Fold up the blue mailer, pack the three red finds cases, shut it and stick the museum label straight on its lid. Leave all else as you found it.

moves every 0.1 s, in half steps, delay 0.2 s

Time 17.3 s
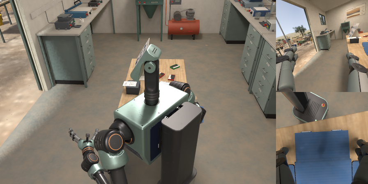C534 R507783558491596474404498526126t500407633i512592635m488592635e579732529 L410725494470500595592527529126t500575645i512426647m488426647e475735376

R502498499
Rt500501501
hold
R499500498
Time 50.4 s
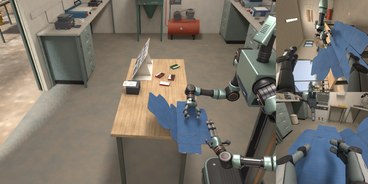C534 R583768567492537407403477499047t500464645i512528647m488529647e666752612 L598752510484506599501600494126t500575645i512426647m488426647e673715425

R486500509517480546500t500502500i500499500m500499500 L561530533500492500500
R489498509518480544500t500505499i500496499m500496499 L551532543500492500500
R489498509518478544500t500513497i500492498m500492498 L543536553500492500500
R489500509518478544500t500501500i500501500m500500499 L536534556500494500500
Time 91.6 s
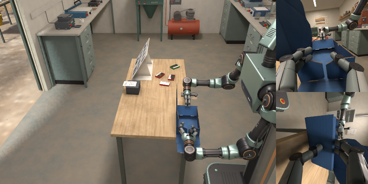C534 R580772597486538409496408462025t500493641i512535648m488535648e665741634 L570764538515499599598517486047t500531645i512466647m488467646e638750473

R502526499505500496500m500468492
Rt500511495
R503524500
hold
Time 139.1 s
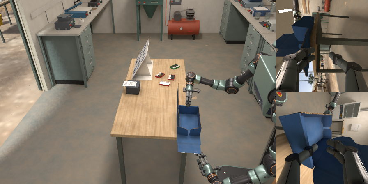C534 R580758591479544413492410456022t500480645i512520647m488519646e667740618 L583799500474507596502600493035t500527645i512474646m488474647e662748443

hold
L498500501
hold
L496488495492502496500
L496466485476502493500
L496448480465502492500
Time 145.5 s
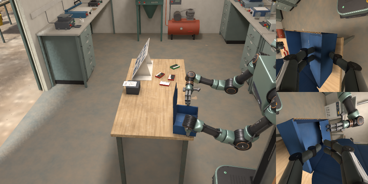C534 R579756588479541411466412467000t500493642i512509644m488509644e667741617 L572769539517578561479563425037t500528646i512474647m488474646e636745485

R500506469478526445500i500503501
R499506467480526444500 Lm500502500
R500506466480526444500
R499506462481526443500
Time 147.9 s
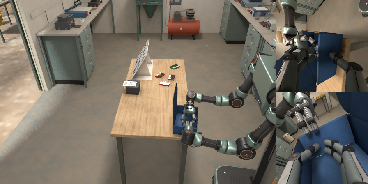C534 R572774548477541412414535539011t500485645i512514646m488513647e664747584 L571768535524539589490592462037t500528645i512474646m488474647e635746469

R498508488m500503501 L500500497525500495500
R498508488
R500506490m500501500
R500506487t500499501m500499499
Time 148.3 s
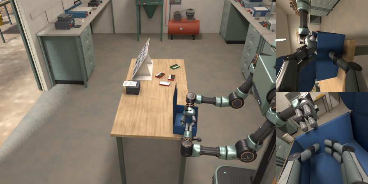C534 R572775546477540412414534538012t500485645i512513646m488516648e664747583 L570768534525525594494597476036t500527645i512474646m488474647e634746466

R499506486
R498508481i500501501 Lt500497500
R498508481t500501500i500499500m500497499
R498508481t500504499i500497499m500495498
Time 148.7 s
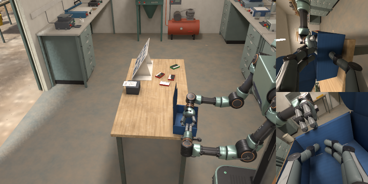C534 R572775545477540411414534538012t500485645i512513646m488514647e663747582 L570768534525526593493597475036t500527645i512474646m488474647e634746465

R498510481t500505498i500496499m500494498
Rt500506499i500495499
Rt500506498i500495499m500496499
Rt500505499
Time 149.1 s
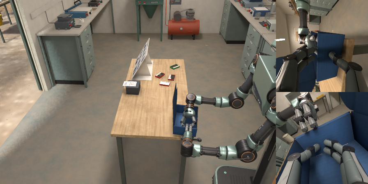C534 R571775545477540411414534538005t500488643i512511645m488509645e663747582 L570768534525526593493597475036t500527645i512474646m488474647e634746465

Rt500503500m500499500
Rt500500501i500499501m500501500 Lt500497501
R503502487t500497502i500501502m500503501
R503500487t500496502m500504501
R501498486t500495503i500502502
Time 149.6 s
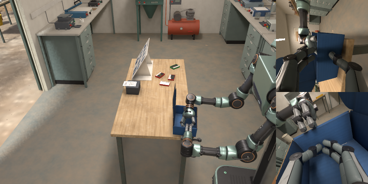C534 R571776545476541412414534539000t500492642i512510644m488508645e663747581 L570768533525526593493597475036t500527646i512474646m488474647e634746465

R501496486t500494503m500503501
R503494487i500503502
R503492487m500502501
R501490489t500493503 Lt500498500
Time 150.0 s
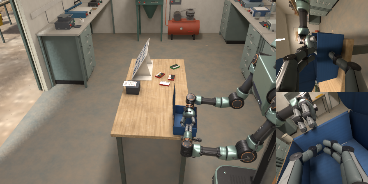C534 R571775544476541412415534539001t500493642i512511645m488512646e663747581 L570768533525526593494597475035t500527646i512474646m488474647e634746465

R501492489
hold
R501496489i500501501
hold
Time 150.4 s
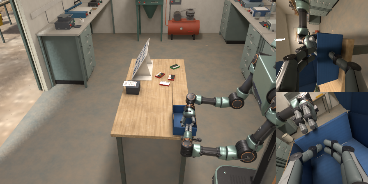C534 R571774544476541412415534539003t500492642i512512646m488513646e663747581 L570768533525526593494597475036t500527646i512474646m488474647e634746465

Rt500493503m500501500
Lt500498499
hold
R502500496
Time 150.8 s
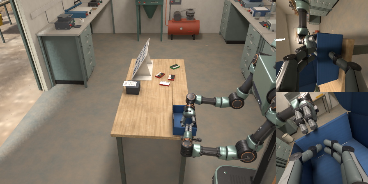C534 R571774544476541412415534539004t500492642i512512646m488513646e663747581 L570768533525526593494597475036t500527645i512474646m488474647e634746465

R504502502
R505502506m500499500
R506504508
R507506505 L502492506
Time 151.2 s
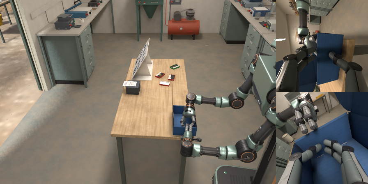C534 R571774545476541412414534539005t500490643i512512646m488514646e663747582 L570768534525525594494597476036t500527645i512474646m488474647e634746466

R504508502t500495503i500501500m500501500 L504486505
R503508500t500495503 L504482505t500497500
R504506499t500494503
hold
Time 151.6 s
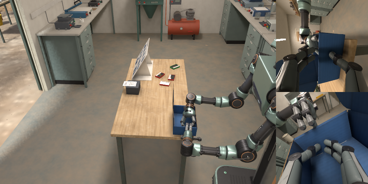C534 R572776546476540412414534539009t500488644i512513646m488513646e663747583 L570767534525525594494597476037t500528645i512474646m488474647e634746465

R502498499500500500500t500494502 L503498500500500500500
Rt500493502
Rt500494502 Lt500496500
Rt500495502
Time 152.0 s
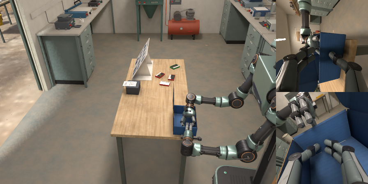C534 R571776547476540412415535539012t500485645i512514646m488514646e663747583 L570766534525525594494597476035t500527646i512474646m488474647e634746465

hold
hold
R505500496t500498501 L505492506t500498499
R508502494 L509484508501500502500t500499499
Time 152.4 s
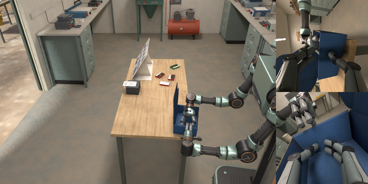C534 R572776547476540412414535539014t500483646i512514646m488514646e663747583 L570766534525525594494597476035t500526646i512474646m488474647e634746465

R508504494 L509480508
R505506493501500502500t500499501 L508480506
R502506493 L505486506t500494499
R501502492 L504492507503502500500
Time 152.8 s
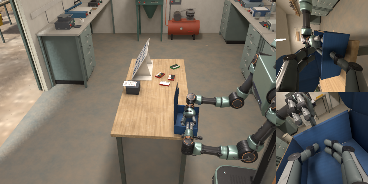C534 R572776546476540412414534538013t500484646i512514646m488514646e664747583 L571764534525526594493597475039t500530646i512474646m488474647e635746465

R498498488 Lt500493499
R500498487
R499496486 Lt500492499
R499494486
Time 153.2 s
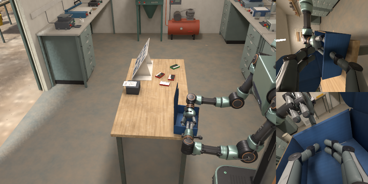C534 R572777546477541412414534538011t500485646i512514646m488514646e664747582 L571764534525526593493597475038t500529645i512474646m488474647e635746465

R497494484 L506494511t500492499
R497494484 Lt500492499
R497494484
hold
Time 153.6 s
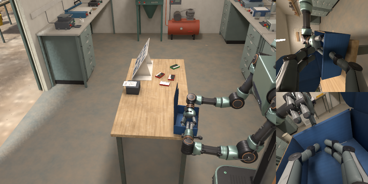C534 R572776545477541412414534539011t500486645i512514646m488514646e664747582 L571763533525526593493596475036t500527645i512474646m488474647e635746464

Rt500496501
Ri500500501
Lt500494500
Rt500496502i500500501
hold
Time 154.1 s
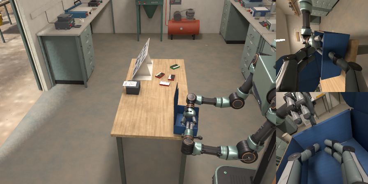C534 R572776545476541412414534539012t500485645i512514646m488514646e664747582 L571763533525526593493596475035t500526645i512474646m488474647e635746464

hold
Lt500495500
Rt500496502
hold
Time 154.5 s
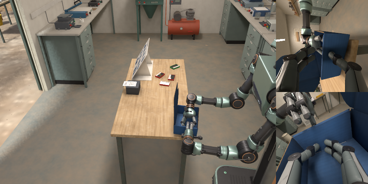C534 R572776545476541412414534539012t500485645i512514646m488514646e664747582 L571763533525526593493596475035t500526645i512474646m488474647e635746464

hold
Lt500495500
hold
hold
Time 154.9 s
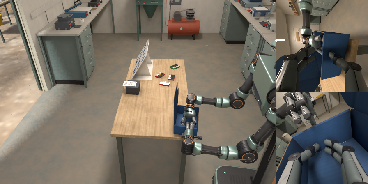C534 R572776545476541412414534539012t500485645i512514646m488514646e664747582 L571763533525526593493596475035t500527646i512474646m488474647e635746464

hold
Ri500501501
Lt500496499
hold
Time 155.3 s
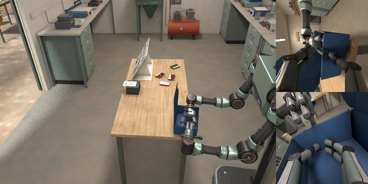C534 R572776545476541412414534539012t500485645i512514646m488514646e664747581 L571763533525526593493596475035t500527646i512474646m488474647e635746464

Rt500495502
Rt500495503
L506498513
R498494488 L506500513
R498492488i500501501 L506502513t500496500
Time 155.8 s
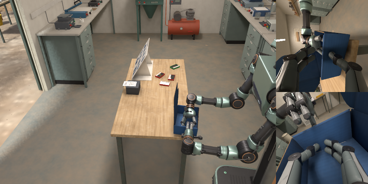C534 R572776545476541412414534539012t500485645i512514647m488514646e664747581 L571763533525526593493596475036t500527645i512474646m488474647e635746464

hold
R500492490t500494502 L507502512
R500492490 L507502512t500500501
R500492490 L507502512t500502502
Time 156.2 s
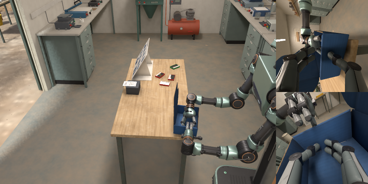C534 R572775545477541412414534539011t500486646i512514647m488514646e664747581 L571764533525526593493597475032t500523644i512474646m488474647e635746464

Lt500503502
Rt500494501 Lt500503502
Lt500503502
Ri500499499 Lt500503501
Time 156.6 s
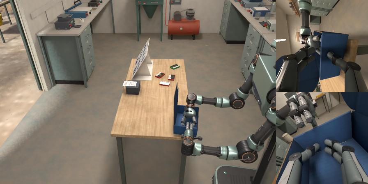C534 R572775545477541412414534539012t500485646i512515647m488514646e664747581 L571765533525526593493597476033t500525645i512474646m488474647e635746465

Lt500503501
Lt500503501
R500494490 L506500511t500503501
Lt500503501
R497494490 Lt500504501
